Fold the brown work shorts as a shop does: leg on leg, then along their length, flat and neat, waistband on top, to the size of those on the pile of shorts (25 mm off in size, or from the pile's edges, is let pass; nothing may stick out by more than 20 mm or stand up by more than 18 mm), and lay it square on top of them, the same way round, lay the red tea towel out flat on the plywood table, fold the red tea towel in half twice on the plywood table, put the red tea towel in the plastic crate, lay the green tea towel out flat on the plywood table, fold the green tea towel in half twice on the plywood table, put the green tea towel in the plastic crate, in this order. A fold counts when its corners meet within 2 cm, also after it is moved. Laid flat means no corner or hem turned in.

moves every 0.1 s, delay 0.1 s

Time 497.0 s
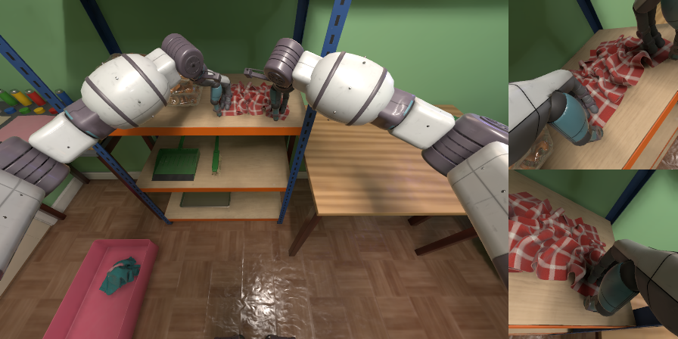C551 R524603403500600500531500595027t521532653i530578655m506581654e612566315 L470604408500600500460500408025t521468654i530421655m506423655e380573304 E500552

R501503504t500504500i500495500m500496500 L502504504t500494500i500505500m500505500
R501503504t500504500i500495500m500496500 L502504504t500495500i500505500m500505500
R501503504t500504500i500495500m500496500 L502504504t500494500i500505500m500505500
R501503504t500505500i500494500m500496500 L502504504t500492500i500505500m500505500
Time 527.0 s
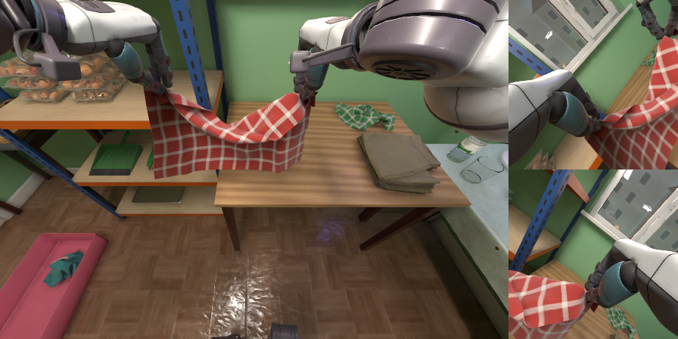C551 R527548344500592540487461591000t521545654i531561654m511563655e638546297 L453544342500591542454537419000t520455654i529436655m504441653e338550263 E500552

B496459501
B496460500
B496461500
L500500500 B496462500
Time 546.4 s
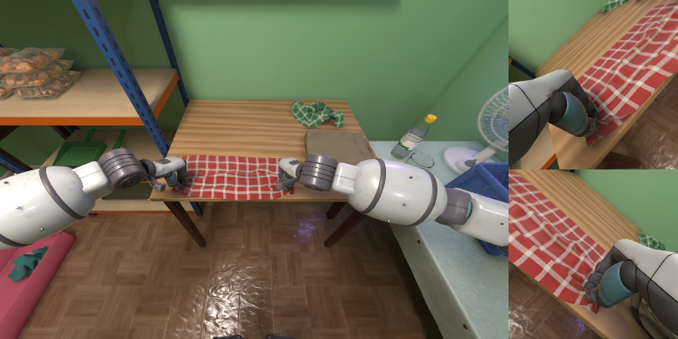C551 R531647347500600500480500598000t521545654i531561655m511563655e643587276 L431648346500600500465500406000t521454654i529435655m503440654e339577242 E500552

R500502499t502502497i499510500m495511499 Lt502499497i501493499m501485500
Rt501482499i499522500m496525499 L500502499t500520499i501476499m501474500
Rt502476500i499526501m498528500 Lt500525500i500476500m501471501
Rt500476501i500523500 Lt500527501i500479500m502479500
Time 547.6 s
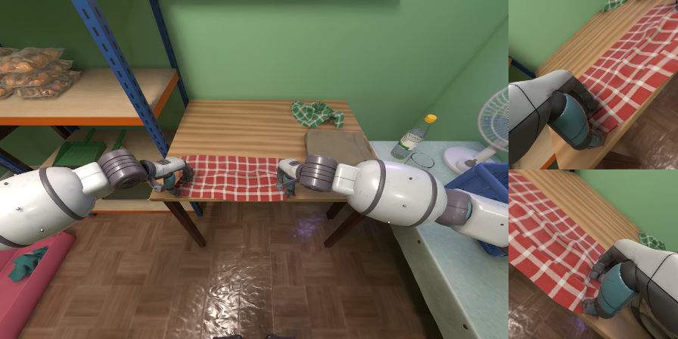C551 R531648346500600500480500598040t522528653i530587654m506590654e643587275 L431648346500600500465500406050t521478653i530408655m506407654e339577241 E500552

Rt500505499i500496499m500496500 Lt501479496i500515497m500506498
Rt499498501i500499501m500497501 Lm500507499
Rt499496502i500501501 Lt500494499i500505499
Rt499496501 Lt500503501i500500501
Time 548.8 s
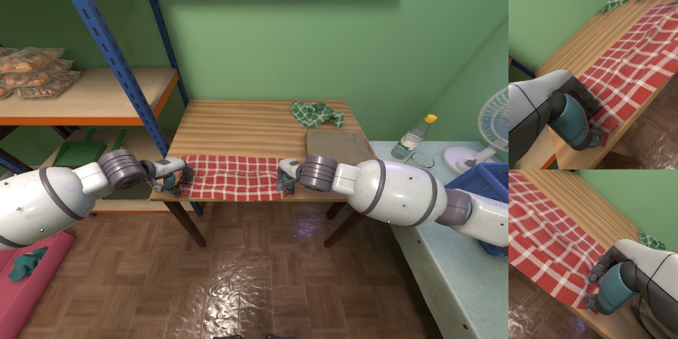C551 R531648346500600500480500598027t522535653i530581654m506583654e643587275 L431648346500600500466500406049t521477653i530408654m506409654e339577241 E500552

hold
Ri500499500 L500502500
Rm500499500
L500502500
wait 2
Lm500499501
Rt499500500 Lt501499501
Li500499501
hold
L500502501
Rm500499500 Lm500499500
hold
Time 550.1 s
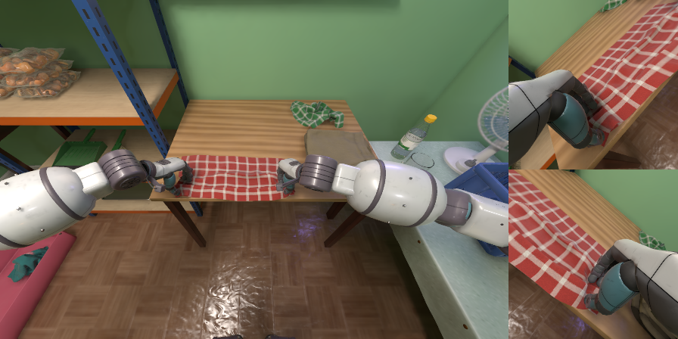C551 R531648346500600500480500598025t521535653i529580655m506581654e643587276 L431648346500600500465500406048t521476654i530408655m506408655e339577242 E500552

Ri500499500 L500501500i500500499m500498500
Lt501499499
hold
L500502500
Lm500499500
Lt500501500
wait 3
Lt499501500
Lm500500501
Lt499502501
hold
L500502499
R501500499 L499502499
R501500498 L499502498
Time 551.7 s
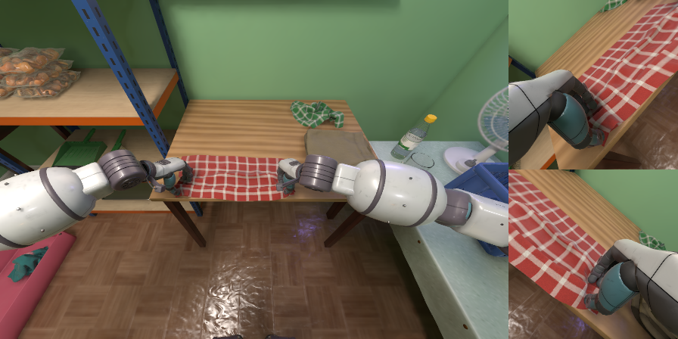C551 R531648346500600500480500598025t521535653i529579655m506580654e643587275 L431648346500600500466500406048t521476654i530408654m506408655e339577241 E500552

L499502498
R500501499 L499502498t500502500
R500501499 L499501498m500501500
R500500498 L499501498m500501499
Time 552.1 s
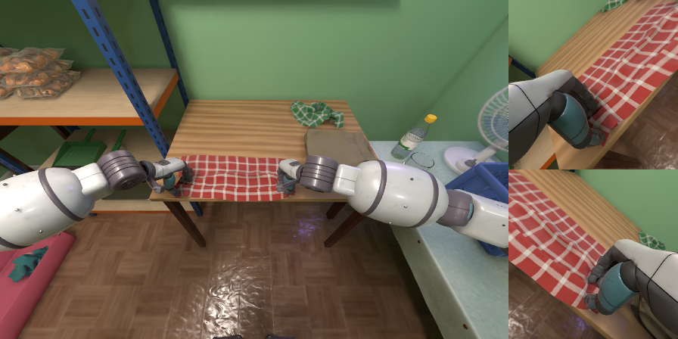C551 R531648345500600500480500598025t521535653i529579655m506580654e644587275 L430648346500600500466500406048t521476654i530408654m506407655e339576241 E500552

Rt501500500 L499502498
R500501499 L499501498
R501501499 L499501498t500501500
R500500498 L499501498
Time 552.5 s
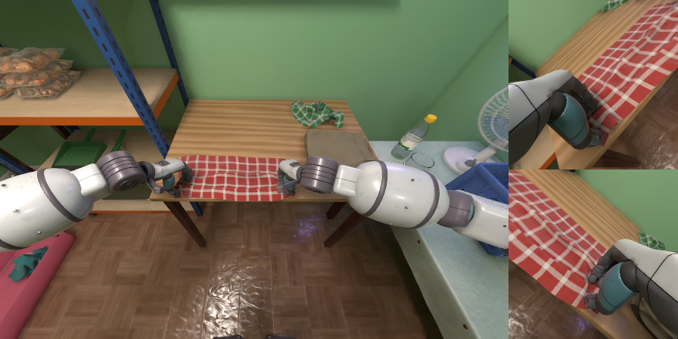C551 R531648345500600500480500598024t521535653i529579655m506580654e644587275 L430648345500600500465500406048t521476653i530408654m506408654e339576240 E500552

R500500498
L499502498
R501501499
L499501499
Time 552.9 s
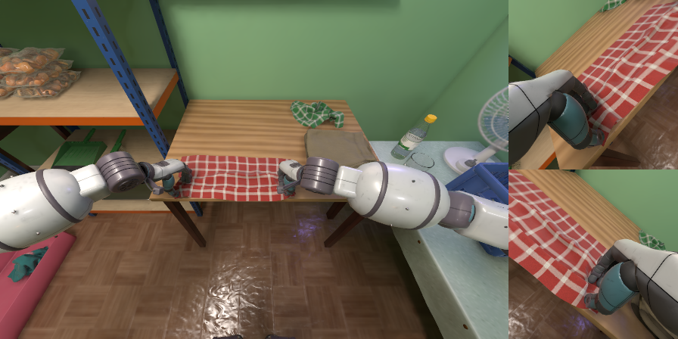C551 R531648344500600500480500598024t522536653i529579655m506580654e644587274 L430648344500600500465500406047t521476653i530408654m506408654e339576240 E500552

hold
R500500500t499498501i500503500m500501501 Lt501503500
Rt499494501i500506500m500505501
Rt499489501i500509500m500508500 Lm500500501
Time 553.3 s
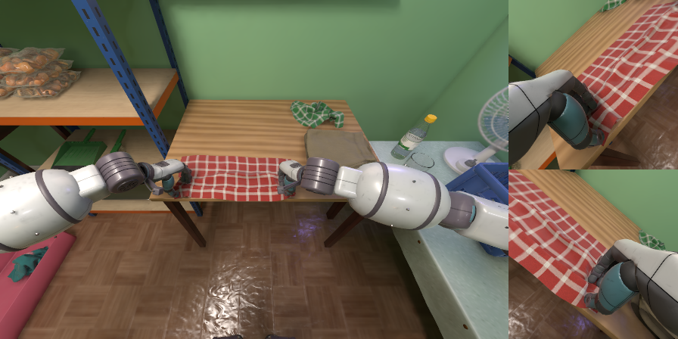C551 R531648344500600500480500598024t522536653i529580655m506581654e644587274 L430648344500600500465500406048t521476653i530408654m506408654e338576240 E500552

Rt500485500i500510500m500510500
Rt500486500 Lt500501500
R500497500t500489499m500504500 L499497500
R500489500 L499489500t500499500
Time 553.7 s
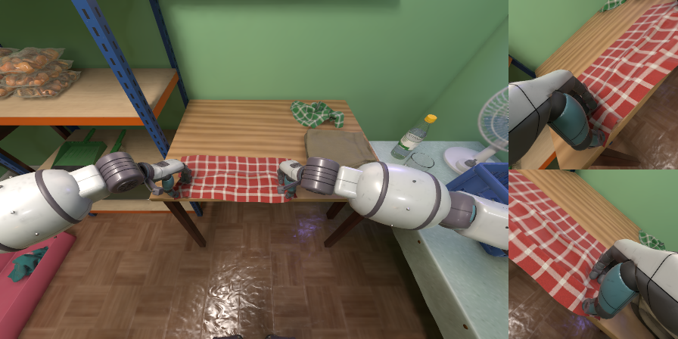C551 R531648344500600500480500598048t521522653i530591655m506591655e644587274 L430648344500600500465500406050t522478653i530408654m506408655e338575240 E500552

R500480500t500501500 L500481500
R500474500t500506501 L501475500
R500475503499500500500 L500474503499498500500m500500499
R501480510497501500500t500504500 L497478510497495501500
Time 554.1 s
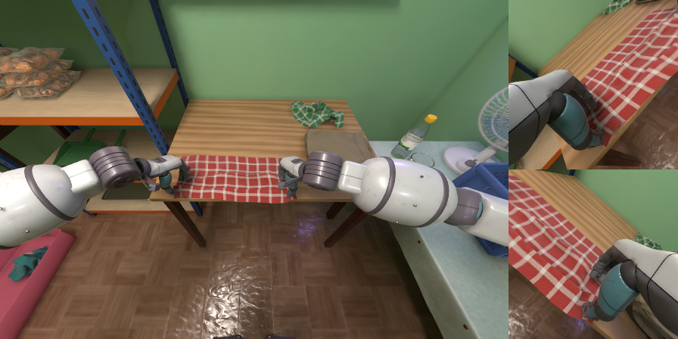C551 R531641344500600500480500598052t521519653i530592655m506592655e645585275 L430642344500600500466500406049t522477653i530408654m506408655e338573240 E500552

R503486520496503499500 L494484520495493501500
R505489531495503499500e492491519 L492489530495492501500
R506492537495503499500e490491521 L491491536495491502500
R506494537495503499500e488493520 L492493537495491502500
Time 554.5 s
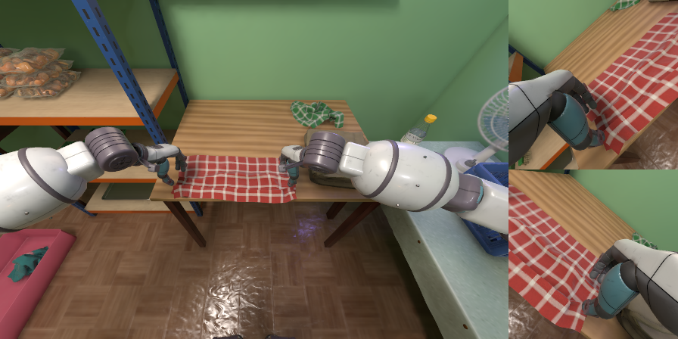C551 R532634351500600495482505598048t521523653i530592655m506592655e643582280 L428634351499600495474495404049t522477653i530408654m506408654e340574246 E500552

R506498535495503499500e487497517 L493496536496492502500
R505503532496503499500e487499515 L496502533496493501500
R504509528496504499500e488502513 L498509529496494501500
R503513525497503500500e488504511 L499513526497495501500
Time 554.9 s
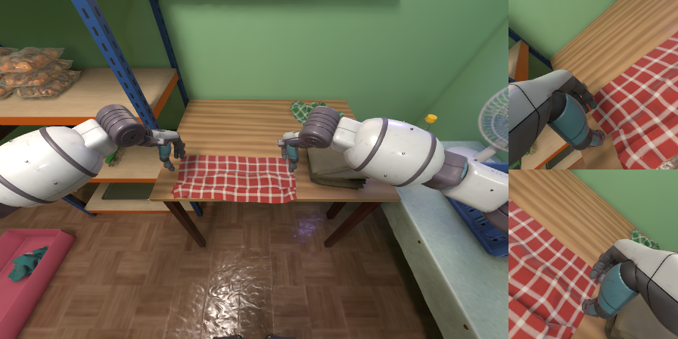C551 R535633365501599488487512598048t521523653i530592655m506592655e638580287 L425633365499599488485488402049t522477653i530408654m506408654e346580258 E500552

R502514521498503500500e489505509 L500514522498496501500
R501513516498502500500 L501513516498497501500
R501509510 L501509510
L500504505
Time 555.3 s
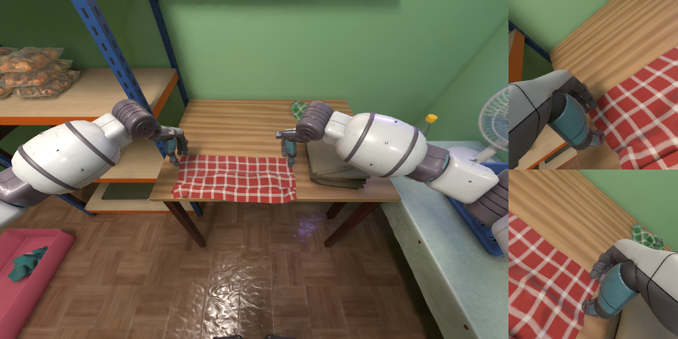C551 R535638373501599483491517598048t521523653i530592655m506592655e633581291 L425638373499598483491483402049t522477653i530408654m506408654e352585265 E500552

hold
hold
hold
R500504499 L500504500
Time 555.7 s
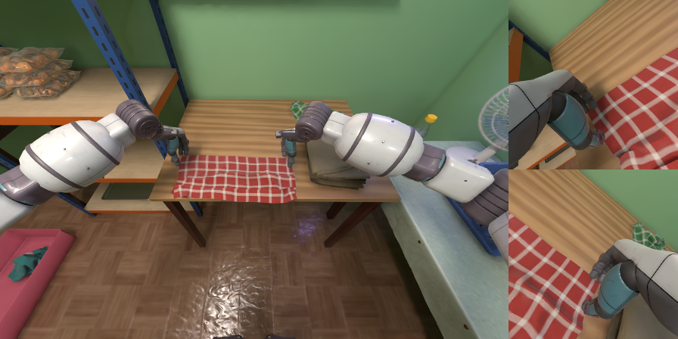C551 R536639375501599483491517598048t521523653i530592655m506592655e633582292 L425639375498598483491483402049t522477653i530408654m506408654e353586267 E500552

R500510498 L500510500
R500515496 L500515500
R499515496 L500516500
R499513497 L500515500
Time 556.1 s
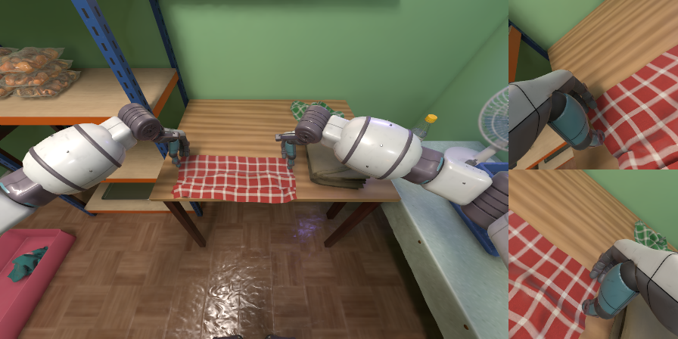C551 R536642374501599483491517598048t521523653i530592655m506592655e633583291 L425641375498598483491483402049t522477653i530408654m506408654e354587266 E500552

R500511498 L500512500
R500508499 L500508500
R500506499 L500505500
R500505501 L500504501i500499501
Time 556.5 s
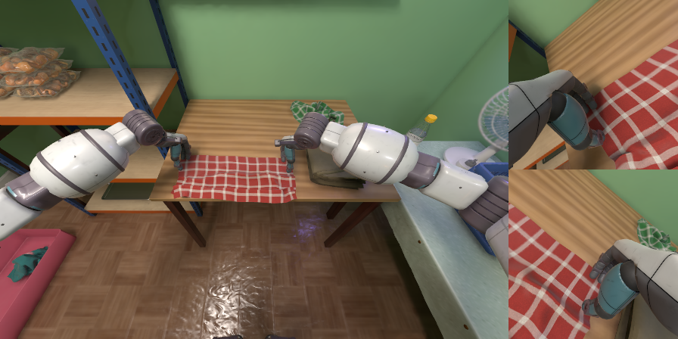C551 R536646373501599484491517598048t521523653i530592655m506592654e633585290 L425647375498599483491483402049t522477653i530409654m506408654e354589266 E500552

R501503505 L499503505
R501503510 L499503510
R501502514i501503500 L499502513i500497501
R500502516 L500502515i500495501
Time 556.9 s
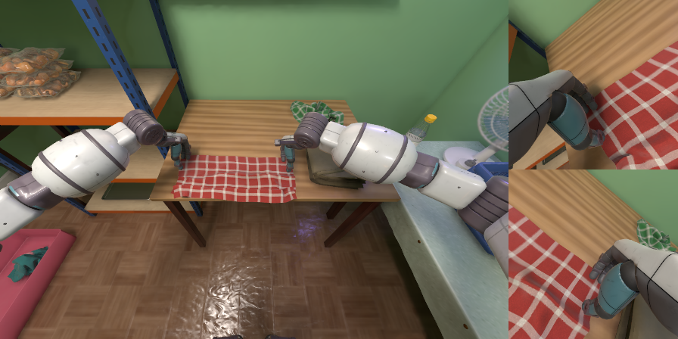C551 R536647375501599484491516598046t521523653i530590654m506591654e632585291 L425647377499599483491483402047t522477653i530411654m506408654e355589267 E500552

R500502517m500503500 L500502516i500494501
R501502518i500504501m500503501 L500502517
R501501520 L500502518i500494501
R500502521m499503501 L500502519i500494501
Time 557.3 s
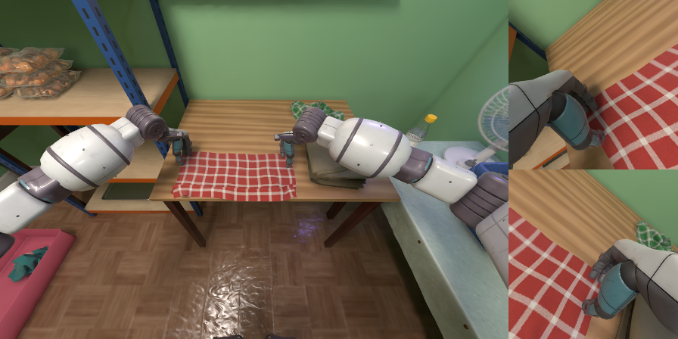C551 R536647381501599483491517598047t521524653i530591654m506591654e629585293 L425647383499599483491483402047t522477653i530410654m506408654e358590271 E500552

R501502522i500504500 L499502520i500494500
R501502523 L500502521
R501502524 L500502522
R501501524 L500502522
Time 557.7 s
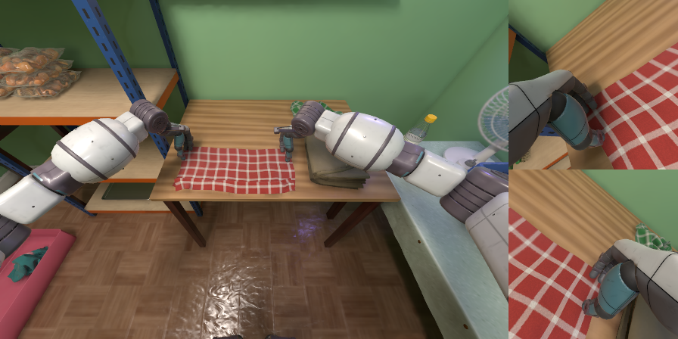C551 R536646389501599483491517598048t521524653i530592654m505592654e625585297 L424647390499599483491483402049t522477653i530407654m506408654e362591276 E500552

R501501523 L500502522
R500502523m500502501 L499502522
R501502523 L500502521i499497501
R501502523i500501501 L499502520
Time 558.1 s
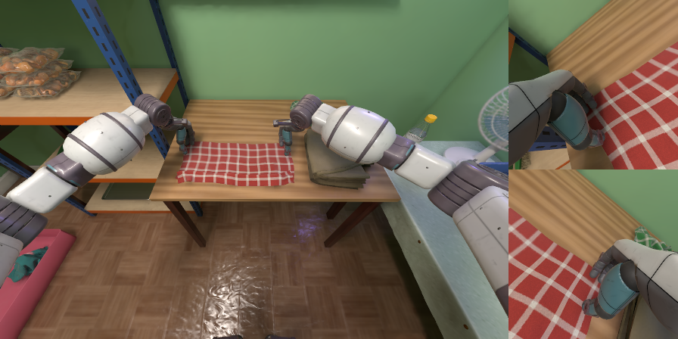C551 R536646398501599483491517598049t521524653i530594654m505593654e620585301 L424647399499599483491483402049t522477653i530407654m506408654e367592282 E500552

R501501522 L500502520
R501502520 L499502520
R501502519i499501500m501502500 L500502518i500498500
R501502518m501501500 L499502517
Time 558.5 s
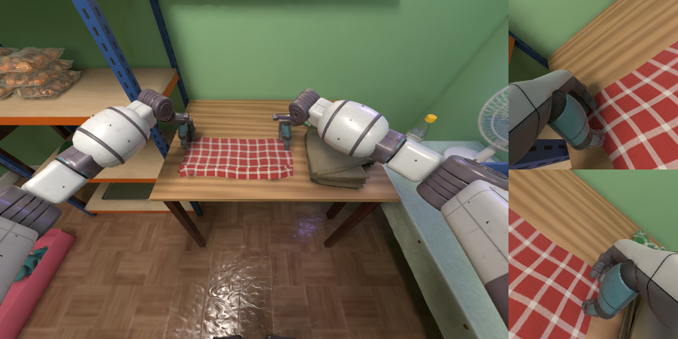C551 R536646407501599483491517598049t521524653i530593655m505593655e616585305 L424647407499599483491483402049t522477653i529407655m506408654e372592287 E500552

R501502517 L500502515
R501501515i500502500 L500502514
R501501513 L499502512
R501501510m499501501 L499502509
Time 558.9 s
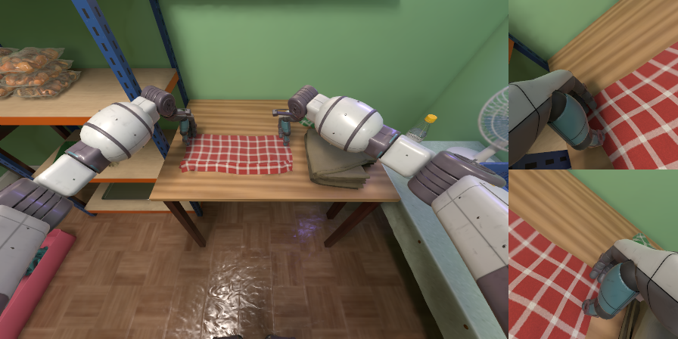C551 R536646413501599483491517598048t521524653i529592655m506592654e611584307 L424647413499599483491483402049t522477653i529408655m506408654e376591291 E500552

L500502505i501498500
hold
Li501497501
hold
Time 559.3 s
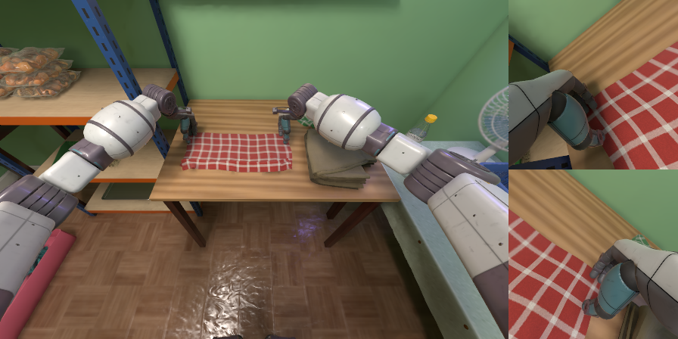C551 R537646415501599483491517598049t521524653i529593655m506592655e610584308 L424647415498599483491483402049t522477653i530408654m506408654e378591293 E500552

R500498500i501501500m500502500 L500498500
R500489501i501500500 L500490500i500498500
R500481501m500501500 L500481500i499499500
R500476499501500500500i500499500m500499500 L500476499501500500500i499502499
R500480494503500500500 L500479495503500499500
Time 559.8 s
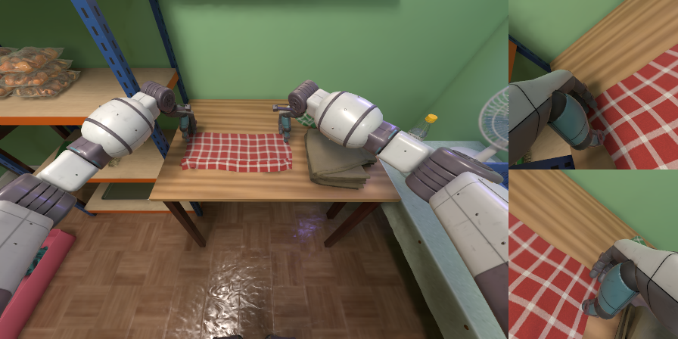C551 R537642415501599483491517598050t521524653i530593655m506594655e611583308 L424643415498599483491483402050t522477653i530406655m506408654e377590293 E500552

R500486487506499500500 L500486487506501499500
R500492478508498501500e525501482 L501492478508502499500
R499494468509498501500e530504476 L501495469509502499500
R500495462509499501500e532505473 L501495463509502499500
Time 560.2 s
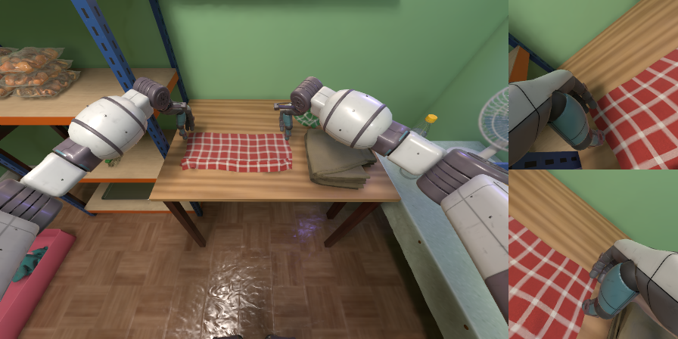C551 R536637411501600491490509599049t521524653i530593655m506593655e617582304 L424637410499600490490490401049t522477653i530408654m506408654e371590287 E500552

R499498457509499501500e531508471 L501498458509502499500
R499499457509498501500e529507470 L502499458509502498500
R499499460509498501500e526506471 L503499460509502498500
R500503465509498501500 L502502465509502498500
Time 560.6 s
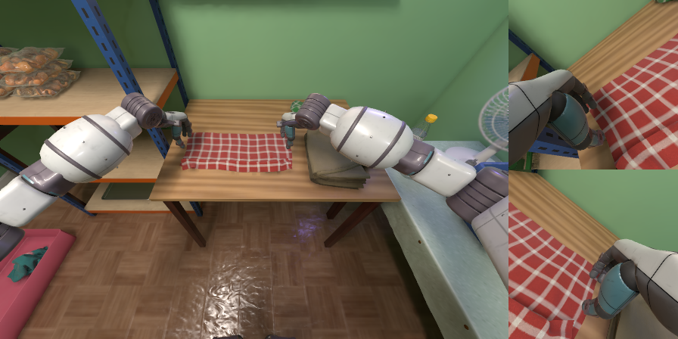C551 R536635395500600505487495599049t521524653i530593655m506593655e629584293 L425635395500600504488504401049t522477653i530408654m506408654e359591270 E500552

R500509470508498501500 L502509470508503498500e480497466
R499512476507497501500 L501511477507503499500e485497472
R499511483505498501500 L501511483506502499500
R500508489504499501500 L501508489504501499500
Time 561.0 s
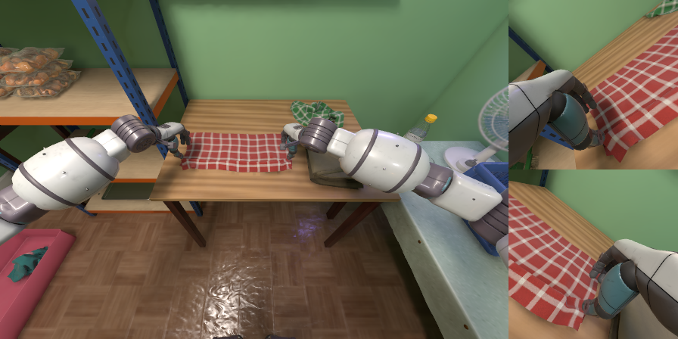C551 R536637383498599517484483597049t521524653i530593655m506593655e637588283 L426637383502599517484517403049t522477653i530408654m506408654e351590257 E500552

L501506494
R500502499
hold
hold
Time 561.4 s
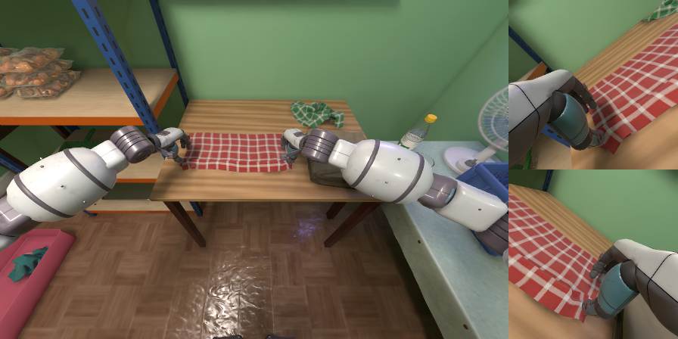C551 R536639380497598521484479596049t521524653i530593655m506593655e639589280 L426639381503598520484521404049t522477653i530408654m506408654e349590252 E500552

L500500500
hold
R499501498 L501501498
R497502497500499500500 L502502495
R495504496 L502504492500501500500
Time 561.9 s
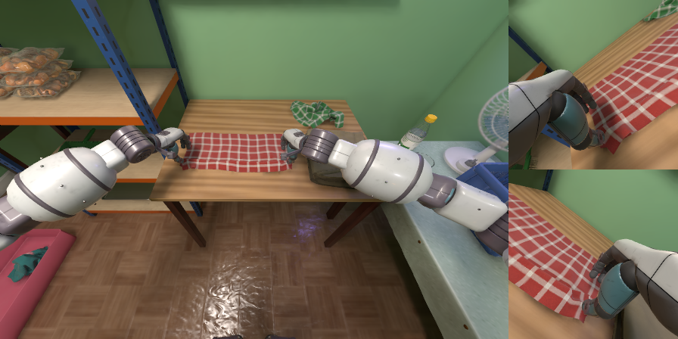C551 R536639380497598521484479596049t521524653i530593655m506593655e639589280 L426639380503598520484520403049t522477653i530408654m506408654e349590252 E500552

R494505496 L502505492
R495507496 L502507494
R496507497 L502508496
R498508498 L501509498
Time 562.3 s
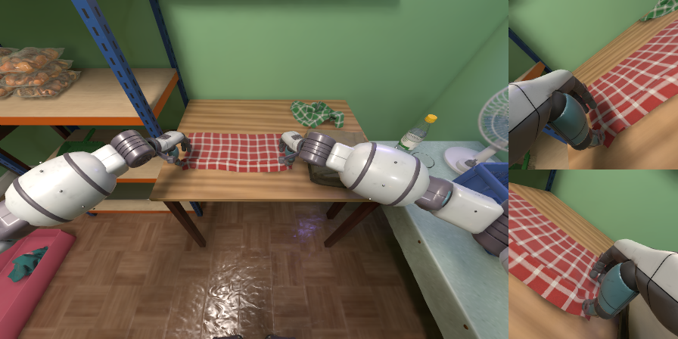C551 R534641378497598521483479596049t521524653i530593655m506593655e638591279 L427641377504598520483521404049t522477653i530408654m506408654e349591250 E500552

R499508499 L500509499
R500507500 L500508500
R500505500 L500506500
R500503500
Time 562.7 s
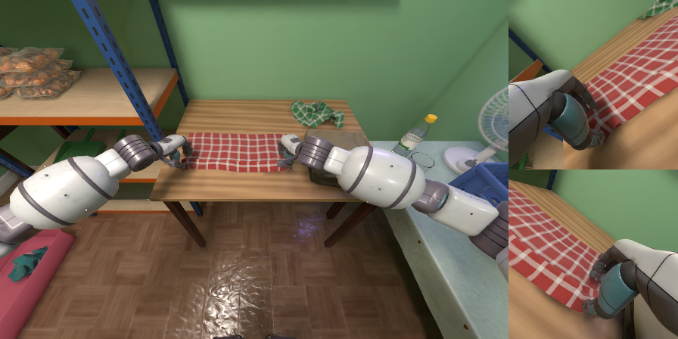C551 R533644378497598521483479596049t521524653i530593655m506593655e637593279 L427645377504598520483520404049t522477653i530408654m506408654e349592250 E500552

hold
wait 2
R500502500 L500502500
R500505500 L500505500
R500506500 L500506500
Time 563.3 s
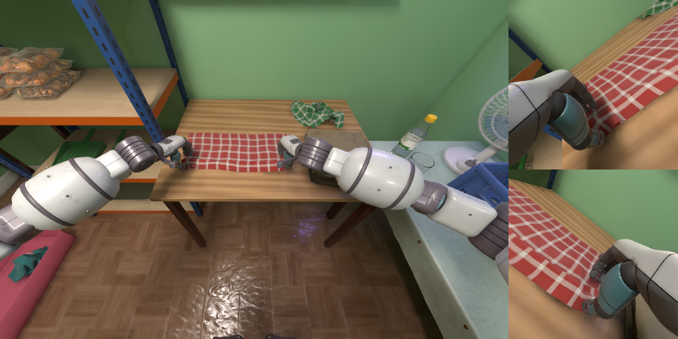C551 R533645378497598521483479596049t521524653i530593655m506593655e637593279 L427646377504598520483520404049t522477653i530408654m506408654e349592249 E500552

R500504500 L500504500
hold
Lt499500500
R500502498 L499503498
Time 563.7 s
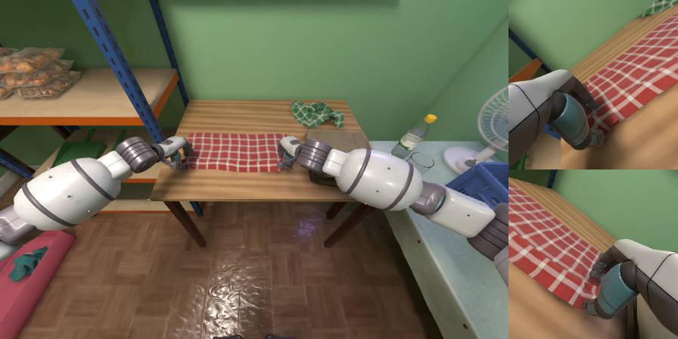C551 R533646378497598520483479596048t521524653i530593655m506593655e637594279 L427646377504598520483520404048t522476653i530408654m506408654e349593250 E500552

R501502495 L498502495
R501502492 L498502492
R501501489t501497501 L498501490t499503501
R500501487 L498501488
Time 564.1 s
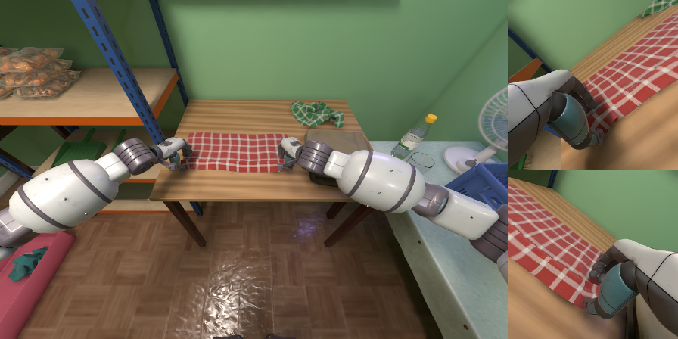C551 R533646376497598520483479596046t521526653i530593655m506593655e638594277 L427646374504598520483520404046t521474653i530408654m506408654e349592248 E500552

R500502486t501496501 L498502488t500504501
R501502486t500496500 L498502487
R501502485 L497502486t500505500
R501502484t500495500 L497502485
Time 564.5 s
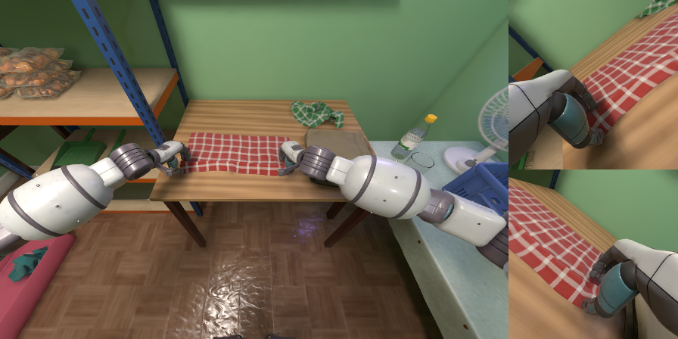C551 R534646370497598521483479596047t522525653i530593655m506593655e639594275 L426646370504598520483520404046t521474653i530408654m506408654e346590245 E500552

R501502483 L497502484
R501502483 L497501484t500505501
R501502484 L497501484
R501502484t500495501 L498502484
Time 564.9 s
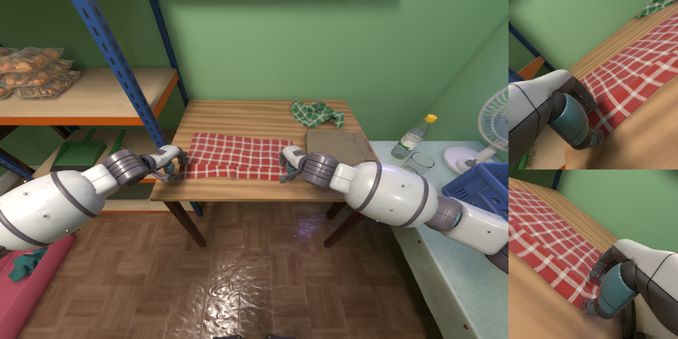C551 R534646364497598521483479596048t522524653i530593655m506593655e642594271 L425646363504598520483521404048t521476653i530408654m506408654e344588240 E500552

R501502484 L497502485
R500502484 L497502486
R500502486t500496500 L497502487
R501502487 L498502487t500504500
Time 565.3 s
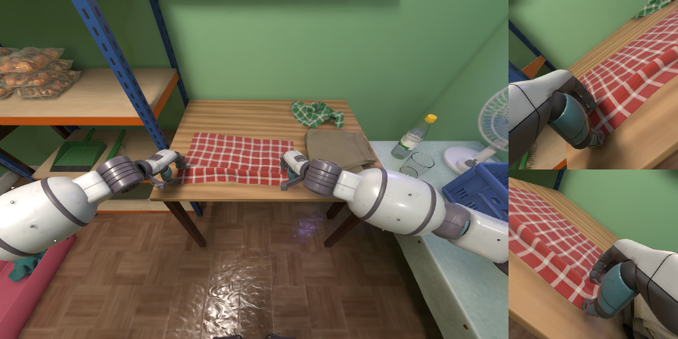C551 R534646358497598521483479596049t521524654i530593655m506593655e644594268 L424646358504598520483521404048t521476654i530408654m506408654e341584236 E500552

R501502488 L498502488
R501501489 L498502490
R501501491 L498502492
L499502495
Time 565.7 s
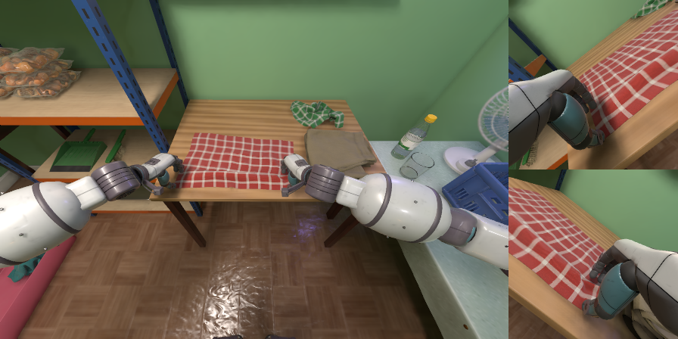C551 R534646353497598520483479596050t521523653i530593655m506593655e645594266 L423646353504598520483520404048t522476653i530408654m506408654e339581232 E500552

R500502498
hold
hold
Rt500498501
L500498500
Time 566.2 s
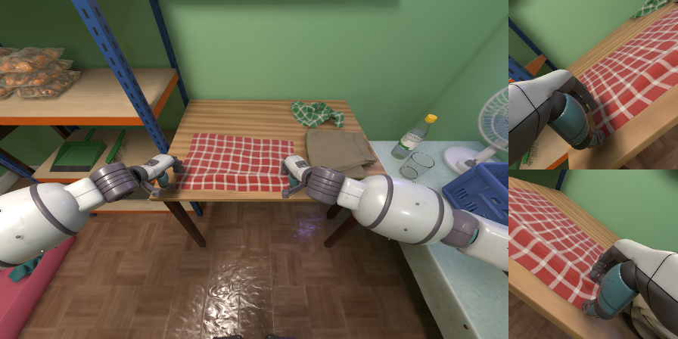C551 R535646352497598520483479596049t521523653i530593655m506593655e645594265 L423646352504598520483520404049t522477653i530408654m506408654e339580232 E500552

L500488500t499503500
Rt500498500 L501478500
L501472501500501500500t500498500
L504475502499502501500t500497500
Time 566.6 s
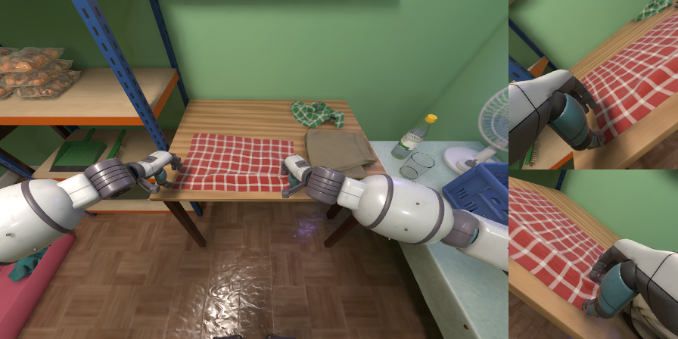C551 R535646352497598520483480596049t521523653i530593655m506593655e646594265 L423640352504598520483521404051t521479653i530408654m506408654e338578232 E500552

L508480505497503501500
L516486509496503501500
L523489513496503501500t500499500
L530491516496503501500
